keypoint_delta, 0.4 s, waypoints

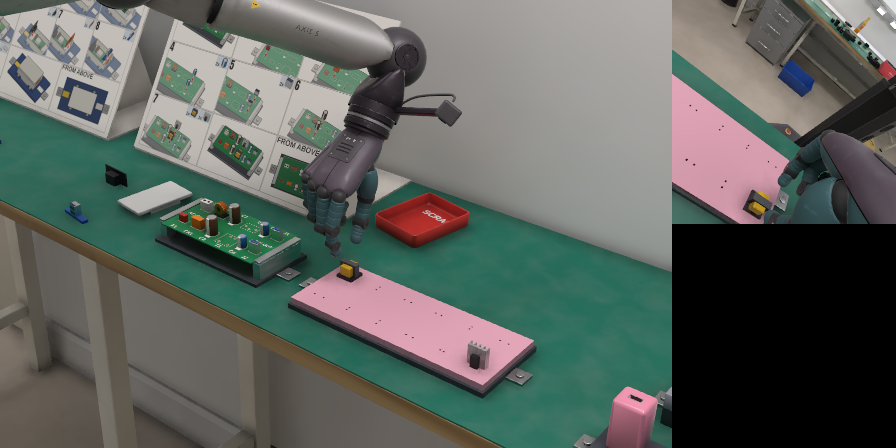R 14 659 1167, -1 100 0, -63 -1 -78, 15, tips 15 26 125, 15 67 126, 6 44 74, -10 41 66, -21 39 60. Camera 726, 0 48 88, 100 0 0

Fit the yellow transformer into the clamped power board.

R503534498504500504498501497t500500500i499500500m500500500r500500500l500500500
